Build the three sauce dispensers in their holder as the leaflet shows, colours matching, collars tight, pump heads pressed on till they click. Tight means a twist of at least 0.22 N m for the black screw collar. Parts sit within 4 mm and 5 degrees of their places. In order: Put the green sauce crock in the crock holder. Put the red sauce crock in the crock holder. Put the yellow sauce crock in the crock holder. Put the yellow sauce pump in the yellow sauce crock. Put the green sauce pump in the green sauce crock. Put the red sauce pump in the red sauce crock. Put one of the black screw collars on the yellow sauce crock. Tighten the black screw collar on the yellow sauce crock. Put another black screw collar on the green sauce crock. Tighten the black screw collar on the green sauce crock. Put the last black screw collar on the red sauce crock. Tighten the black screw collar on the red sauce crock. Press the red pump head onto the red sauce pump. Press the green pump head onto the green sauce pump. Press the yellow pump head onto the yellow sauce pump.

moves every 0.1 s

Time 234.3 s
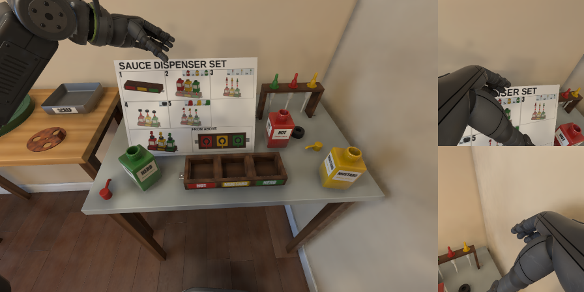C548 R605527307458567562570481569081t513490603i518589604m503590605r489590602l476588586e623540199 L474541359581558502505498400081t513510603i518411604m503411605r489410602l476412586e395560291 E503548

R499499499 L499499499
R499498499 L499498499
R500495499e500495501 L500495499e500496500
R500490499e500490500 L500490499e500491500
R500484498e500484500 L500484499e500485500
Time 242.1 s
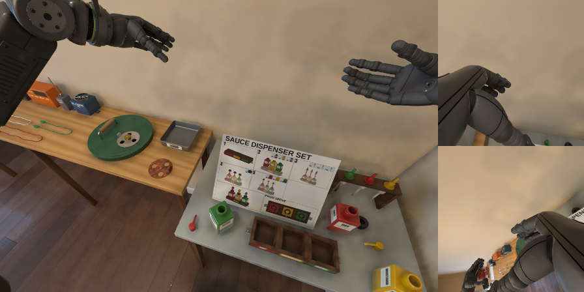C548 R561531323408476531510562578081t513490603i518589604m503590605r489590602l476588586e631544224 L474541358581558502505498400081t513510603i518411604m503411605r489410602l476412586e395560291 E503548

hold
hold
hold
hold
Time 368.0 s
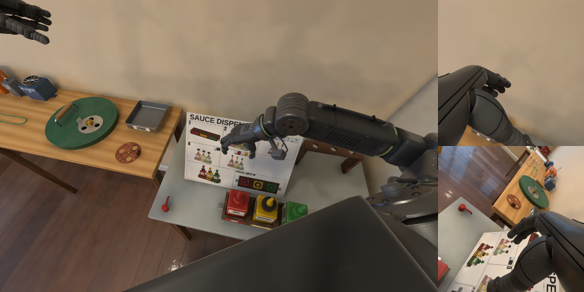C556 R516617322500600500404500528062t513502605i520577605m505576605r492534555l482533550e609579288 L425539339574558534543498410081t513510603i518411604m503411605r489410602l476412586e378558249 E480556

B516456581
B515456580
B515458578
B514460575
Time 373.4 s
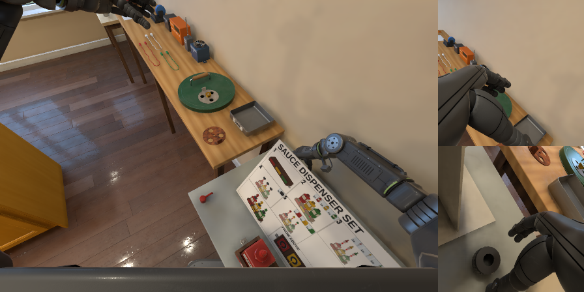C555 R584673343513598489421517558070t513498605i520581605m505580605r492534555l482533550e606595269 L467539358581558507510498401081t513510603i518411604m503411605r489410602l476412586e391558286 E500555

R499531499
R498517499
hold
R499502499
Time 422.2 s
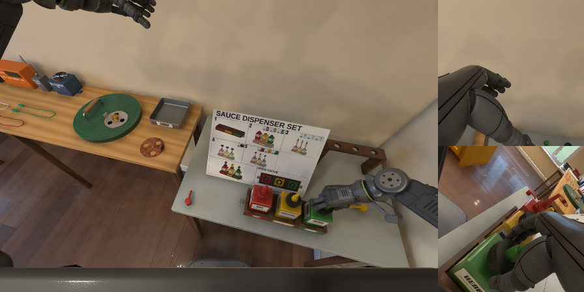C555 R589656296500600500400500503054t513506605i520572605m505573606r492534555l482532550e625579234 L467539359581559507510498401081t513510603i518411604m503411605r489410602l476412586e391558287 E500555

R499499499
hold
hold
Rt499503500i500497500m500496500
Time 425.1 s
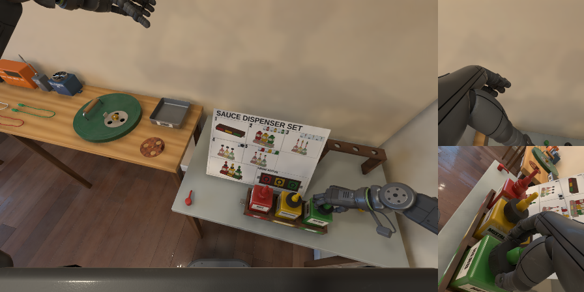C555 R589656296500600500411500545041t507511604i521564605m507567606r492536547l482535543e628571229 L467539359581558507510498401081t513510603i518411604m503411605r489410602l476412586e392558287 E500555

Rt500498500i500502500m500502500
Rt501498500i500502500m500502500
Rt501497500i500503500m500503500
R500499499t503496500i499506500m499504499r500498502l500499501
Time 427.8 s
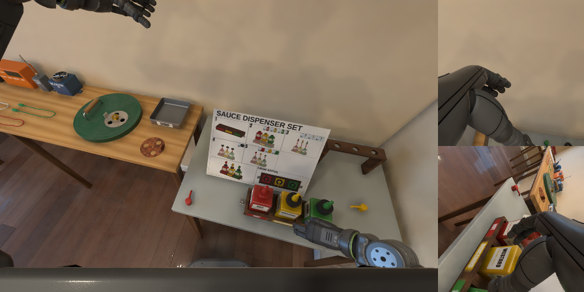C555 R567652277511593536405500530062t512502604i520577605m505576605r492534555l482533550e600589188 L467539359581558507510498401081t513510603i518411604m503411605r489410602l476412586e392558287 E500555

R472506505507497498500
R485503502504498499500
hold
R498500499
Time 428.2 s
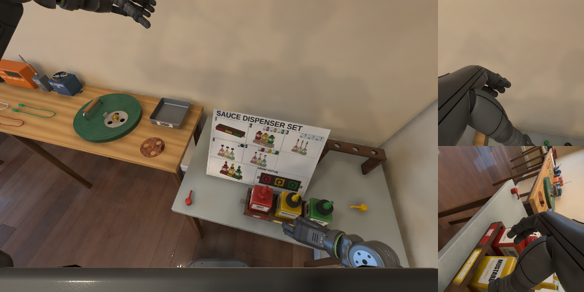C555 R562654279512591541404500528062t512502604i520577605m505576605r492534555l482533550e596593188 L467539359581558507510498401081t513510603i518411604m503411605r489410602l476412586e392558287 E500555

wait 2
R500500499 B500500499
B500498491
B501495478
B502492463
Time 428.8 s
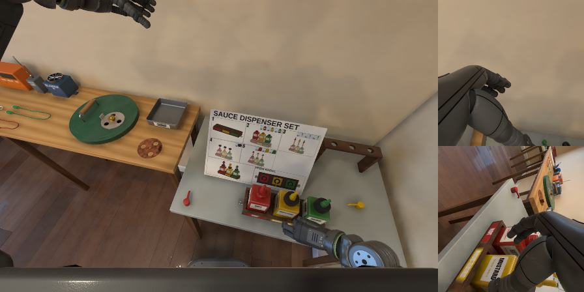C555 R562653279512591541404500528062t512502604i520577605m505576605r492534555l482533550e597593187 L467539359581558507510498401081t513510603i518411604m503411605r489410602l476412586e394558289 E500555

B503490449
B503487438
B503485431
B502484426
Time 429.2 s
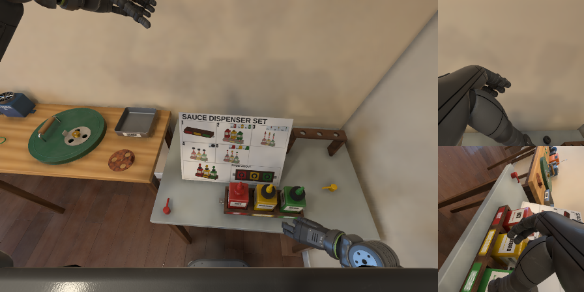C555 R562654279512591541404500528062t512502604i520577605m505576605r492534555l482533550e596593187 L467539359581558507510498401081t513510603i518411604m503411605r489410602l476412586e392558287 E500555

B502485425
B503485427
B503486433
B502488442
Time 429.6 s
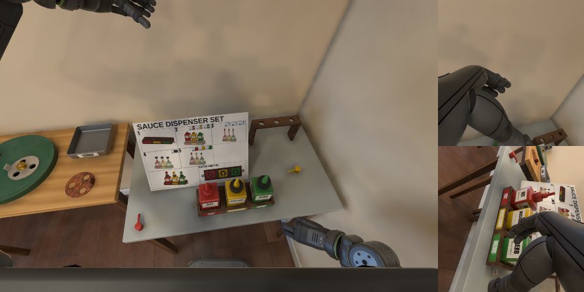C555 R562654279512591541404500528062t512502604i520577605m505576605r492534555l482533550e596593188 L467539359581558507510498401081t513510603i518411604m503411605r489410602l476412586e391558287 E500555

B502491454
B502493468
B501496483
B503500491
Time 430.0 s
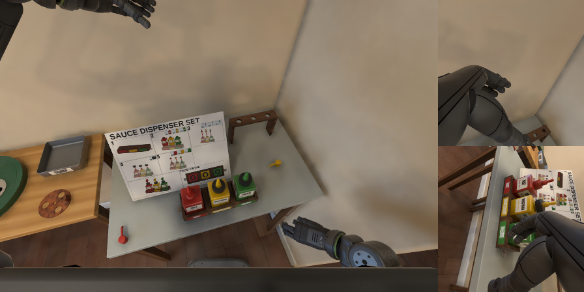C555 R561654279512591541404500528062t512502604i520577605m505576605r492534555l482533550e595593187 L467539359581559507510498401081t513510603i518411604m503411605r489410602l476412586e391558287 E500555

B511503486
B522505472
B533507457
B542509445
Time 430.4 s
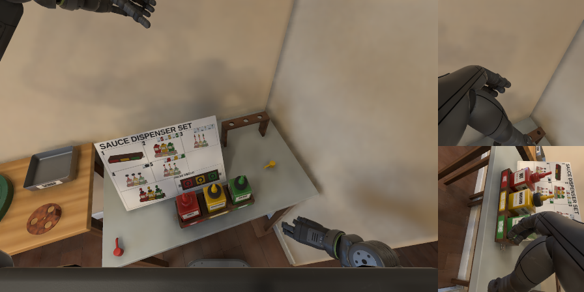C555 R562653280512590541404500528062t512502604i520577605m505576605r492534555l482533550e596593190 L467538359581558507510499401081t513510603i518411604m503411605r489410602l476412586e392558290 E500555

B550510436
B555510430
B557511427
B556511427
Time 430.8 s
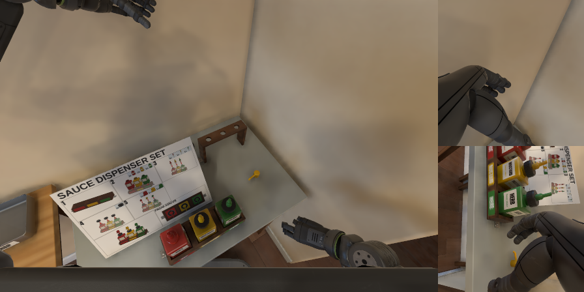C555 R562654279512591541404500528062t512502604i520577605m505576605r492534555l482533550e597593187 L467539359581558507510498401081t513510603i518411604m503411605r489410602l476412586e392558287 E500555

B553510431
B548509438
B541508447
B531506459
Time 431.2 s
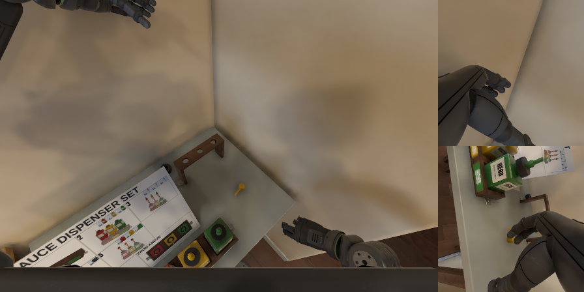C555 R562654278512591540404500528062t512502604i520577605m505576605r492534555l482533550e596593186 L467539358581558507510498401081t513510603i518411604m503411605r489410602l476412586e392558286 E500555

B521504473
B509502488
hold
hold
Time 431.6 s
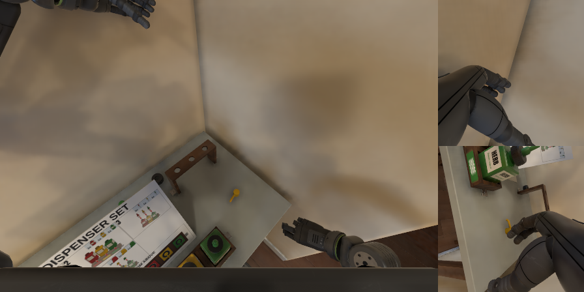C555 R562654278512591541404500528062t512502604i520577605m505576605r492534555l482533550e596592186 L467539358581558507510498401081t513510603i518411604m503411605r489410602l476412586e391558285 E500555

hold
hold
hold
hold
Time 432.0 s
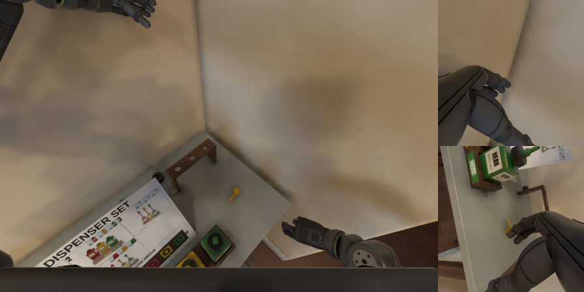C555 R562654279512591541404500528062t512502604i520577605m505576605r492534555l482533550e596593188 L467539359581558507510498401081t513510603i518411604m503411605r489410602l476412586e392558287 E500555

L500499498r500506501l500501500
Li501500500m501500500r500528499l501515506
Li502500500m502500500r501552479l504541500
Lr502549457l506553479
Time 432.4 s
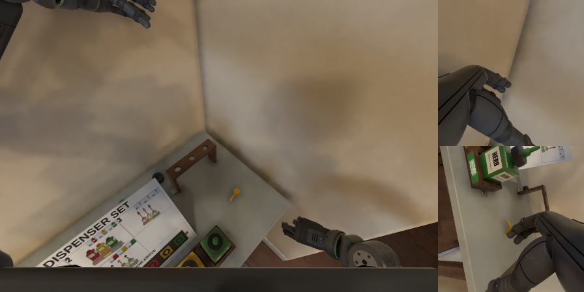C555 R562654279512591541404500528062t512502604i520577605m505576605r492534555l482533550e596593188 L467539359581558507510498401081t513510603i519411604m504411605r491439600l478429591e392558287 E500555

Lr500528459l504538462
Lr500505475l501516465
Lr501500493l500500483
Ll501500496
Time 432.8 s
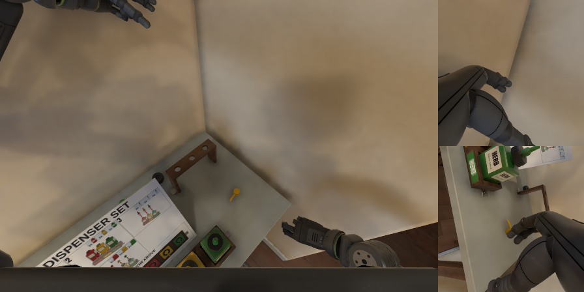C555 R562654279512591541404500528062t512502604i520577605m505576605r492534555l482533550e596593188 L467539359581558507510498401081t513511603i520411604m505411605r491466559l481468553e392558287 E500555

L499502497t500495501i500508501m500505500r501500496l501500497
L498508496501502502500
L495520496501504505500m500505500
L492534494502506508500t500495500m500505500
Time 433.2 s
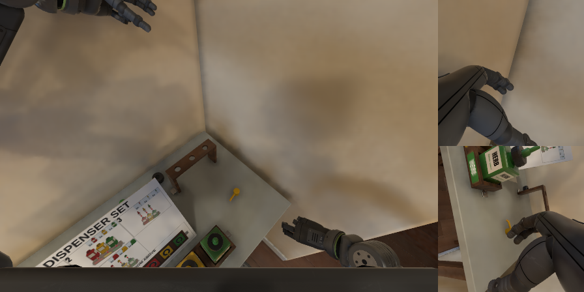C555 R562654279512591541404500528062t512502604i520577605m505576605r492534555l482533550e596593188 L466541358580560506508499400076t513506604i520419605m505415605r492466555l482467550e391559286 E500555

L488548492503508511500t500493501i500502500m500503500
L485561489504510513500t500498500i500501500
L483569488505512515500t500499500m500501500
L482573487505512516500t500501500i500499500
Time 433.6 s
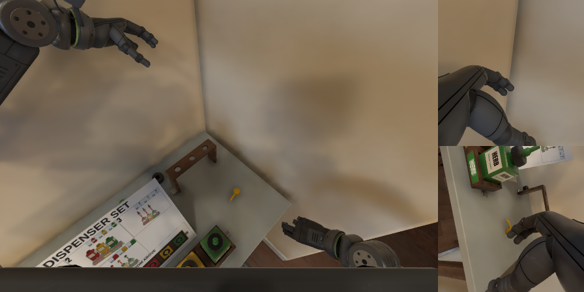C555 R562654279512591541404500528062t512502604i520577605m505576605r492534555l482533550e596593188 L461560356571570501498504400070t513502605i520420605m505418605r492466555l482468550e386564279 E500555

L482574488505512517500m500501500
L483575488504513517500
L483575487504513517500e492510480
L483575487504513517500e494508483
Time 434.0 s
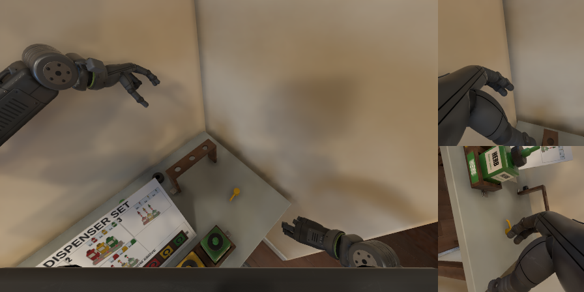C555 R562654279512591541404500528062t512502604i520577605m505576605r492534555l482533550e596593188 L455586352556583496482507402070t513502605i520419605m505419605r492466555l482468550e383569271 E500555

L483574487505512517500
L483574487505512517500
L483575487505512517500
L483575487505513517500
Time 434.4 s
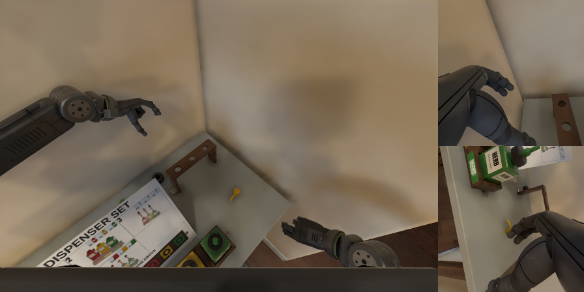C555 R562654279512591541404500528062t512502604i520577605m505576605r492534555l482533550e596593188 L448612348539592494467508406070t513502605i520419605m505419605r492466555l482468550e382573267 E500555

L483576486505513517500
L483576486505513517500
L483575487505512517500
L484575487505512517500
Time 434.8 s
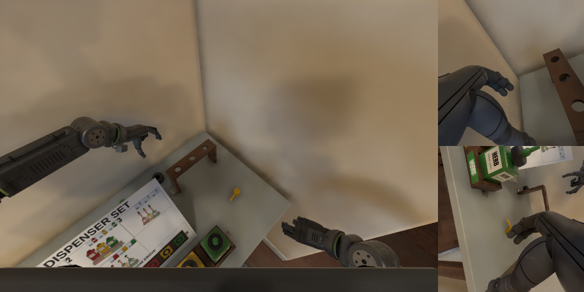C555 R562654279512591541404500528062t512502604i520577605m505576605r492534555l482533550e596593188 L442638344519598495452505413070t513502605i520419605m505419605r492466555l482468550e384579265 E500555

L485576488505511516500
L487577489504509513500e515524504
L490574491503507510500
L494567494502504507500
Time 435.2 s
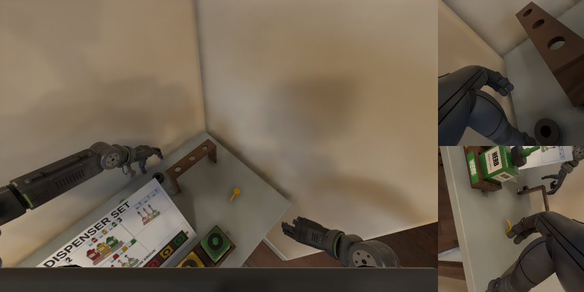C555 R562654279512591541404500528062t512502604i520577605m505576605r492534555l482533550e596593188 L437664341504600498441501419070t513502605i520419605m505419605r492466555l482468550e388587265 E500555

L497556496
L499542498501501502500
L499527499
hold
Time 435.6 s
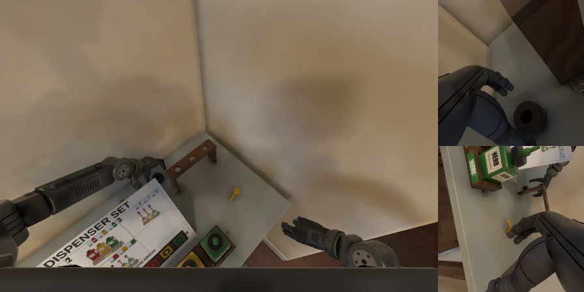C555 R562654279512591541404500528062t512502604i520577605m505576605r492534555l482533550e596593188 L436680340500600499439500420070t513502605i520419605m505419605r492466555l482468550e394594267 E500555

hold
hold
hold
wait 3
L501499499
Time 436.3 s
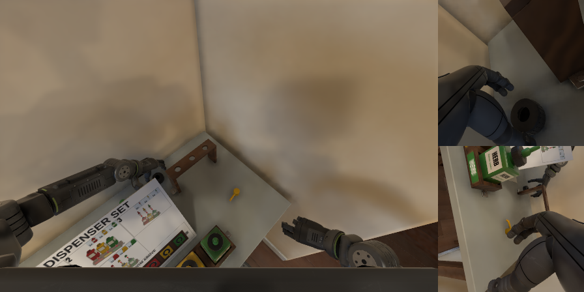C555 R562654279512591541404500528062t512502604i520577605m505576605r492534555l482533550e596593188 L436681340500600500440500420070t513502605i520419605m505419605r492466555l482468550e395595268 E500555

hold
hold
hold
L500502499t500496500i500505500m500505500
L500505498t500491500i500511500m500511500
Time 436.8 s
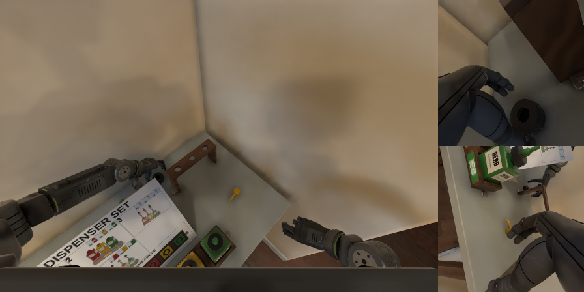C555 R562654279512591541404500528062t512502604i520577605m505576605r492534555l482533550e596593188 L436682340500600500440500420066t513500605i520422605m505422605r492466555l482468550e395595268 E500555

L500510497t500489500i500512500m500512500
L500514497t500490500i500512500m500512500
L500514497t500491500i500505500m500505500
L500511498t500497500i500504500m500504500
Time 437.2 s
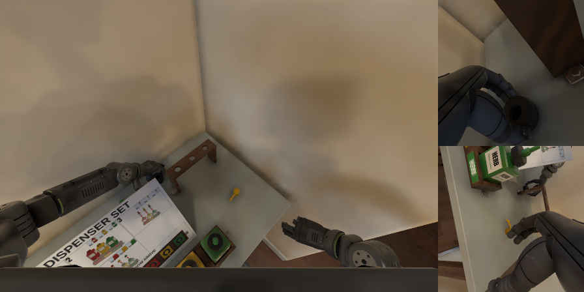C555 R562654279512591541404500528062t512502604i520577605m505576605r492534555l482533550e596593188 L436686339500600499440500420043t513489605i520434605m505433605r492466555l482468550e397597268 E500555

L500506498501499501500t500502500i500501500m500501500
Lt500490498i500507499m500507498r500500499l500500499
Lt501476495i499512498m500512497r500500497l500500498
L500500499500500500500t503467491i499516497m500515496l501500498
